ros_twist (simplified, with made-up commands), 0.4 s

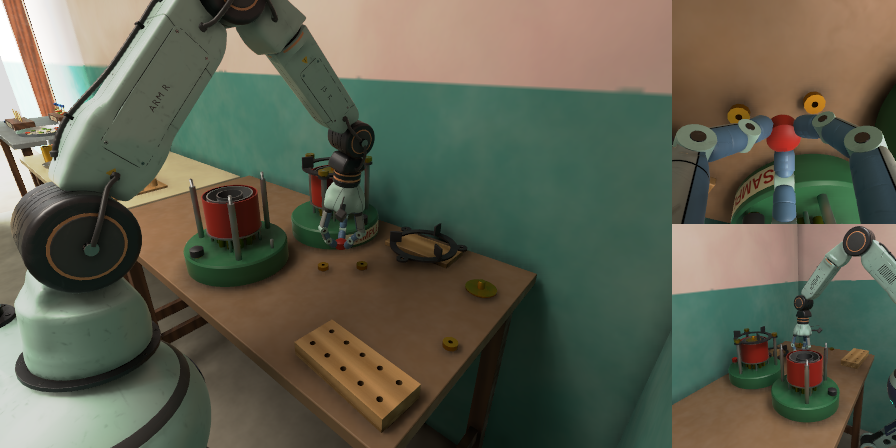R 448 -116 91, 2 12 -99, 14 98 12, 21, tips 0 -19 145, 16 8 146, -16 10 146. Base. Camera -246 -485 506, 79 44 -43, 48 -88 -2

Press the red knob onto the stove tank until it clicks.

twist: {linear: {x: -0.072, y: 0.203, z: 0.067}, angular: {x: -0.01, y: -0.01, z: 0.27}}
gripper: {position: 0.019}
thumb: {thumb_x: 0.000, thumb_y: 0.000, thumb_z: 0.000}
index: {index_x: 0.000, index_y: 0.000, index_z: 0.000}
middle: {middle_x: 0.000, middle_y: 0.000, middle_z: 0.000}
cmd_vel: {linear: {x: 0.000, y: 0.000}, angular: {z: 0.000}}
